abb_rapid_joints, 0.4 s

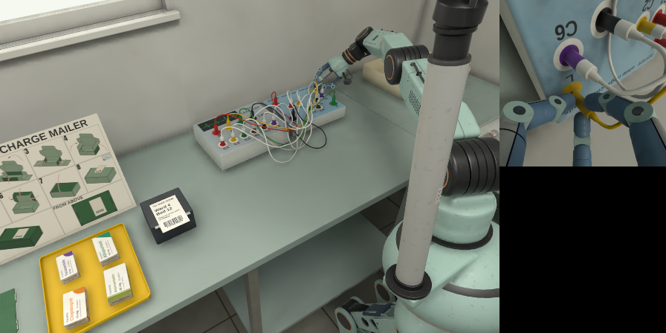R joints 29 67 32 51 72 -93, 709 -202 85, 44 54 -72, 48 53 70, 12, tips 0 -18 147, 12 4 145, -10 5 145. Torso joints 269. Base. Camera -297 667 785, 67 -35 -65, -51 -86 -6
MoveAbsJ [28.6,67.4,31.9,50.5,72.0,-92.8], vmax, fine, tool0;
g_MoveTo 11.9;
Set_thumb [0.0,-17.6,146.6];
Set_index [12.3,3.7,145.4];
Set_middle [-10.2,5.0,144.9];
Set_torso [269.0];
Set_base [0.0,0.0,0.0];

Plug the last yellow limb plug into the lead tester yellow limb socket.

MoveAbsJ [25.7,61.8,37.5,39.7,66.1,-88.5], vmax, fine, tool0;
g_MoveTo 16.9;
Set_thumb [0.0,-21.6,146.6];
Set_index [14.9,5.6,145.7];
Set_middle [-13.5,6.9,145.1];
Set_base [0.0,0.1,0.0];
